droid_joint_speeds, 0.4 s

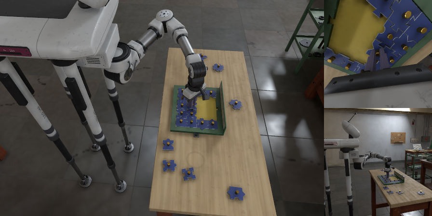R joints -64 102 87 133 79 85 -26, 590 -22 38, 0 0 -100, -68 -73 0, 11. Torso joints 583. Base. Camera 510 -759 916, -6 62 -78, 100 9 0

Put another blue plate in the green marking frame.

[0.01, -0.02, 0.06, 0.01, 0.06, -0.03, -0.04, 1.00, 0.000, 0.000, 0.000, 0.000]
